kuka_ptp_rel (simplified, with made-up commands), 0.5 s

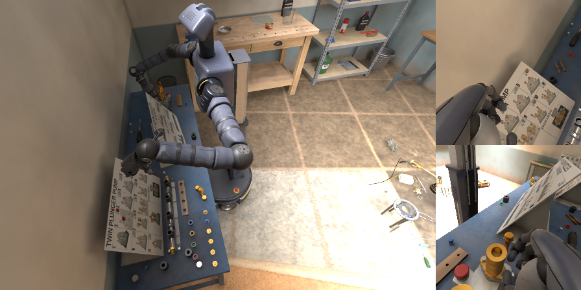R joints 50 60 -64 74 114 -100 -83, 393 -367 916, -44 -5 -90, -21 98 4, 6, tips 18 32 107, 18 62 108, 7 43 74, -10 40 66, -22 40 59. L joints 111 100 -94 109 104 -71 -19, 419 460 1153, 0 0 -100, -88 48 0, 23, tips 17 -21 106, 16 -73 108, 6 -44 74, -10 -40 66, -21 -39 60. Torso joints 772. Base. Camera 184 968 1860, -10 -63 -77, -98 21 -4

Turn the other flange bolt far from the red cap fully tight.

R: PTP_REL {A1 -0.13, A2 7.33, A3 4.82, A4 -1.31, A5 3.92, A6 -0.98, A7 -1.23}
R: GRIP(5.9)
L: PTP_REL {A1 -0.02, A2 -0.20, A3 -0.02, A4 -0.06, A5 -0.06, A6 0.03, A7 0.13}
L: GRIP(22.9)
